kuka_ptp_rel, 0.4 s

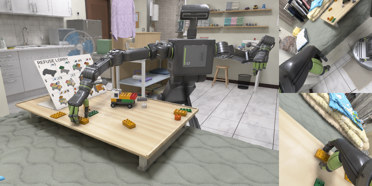R joints 61 79 -69 57 79 -44 18, 465 -708 132, 1 0 -100, 81 -59 1, 48, tips 15 15 124, 24 78 126, 6 78 126, -10 40 66, -22 39 60. L joints 123 119 -95 134 115 -86 -28, 234 357 275, -1 0 -100, -64 77 0, 6, tips 15 -32 125, 16 -62 125, 6 -43 75, -10 -40 66, -22 -39 60. Torso joints 305. Base. Camera 1380 -559 529, -95 14 -29, 14 99 0

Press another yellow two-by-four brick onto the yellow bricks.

R: PTP_REL {A1 -0.04, A2 -0.06, A3 0.00, A4 -0.19, A5 0.13, A6 0.07, A7 -0.18}
R: GRIP(30.4)
R: SET_thumb({thumb_x 0.0, thumb_y 8.1, thumb_z 0.1})
R: SET_index({index_x -0.1, index_y -11.1, index_z -0.1})
R: SET_middle({middle_x 0.0, middle_y -10.6, middle_z 0.1})
L: GRIP(6.1)
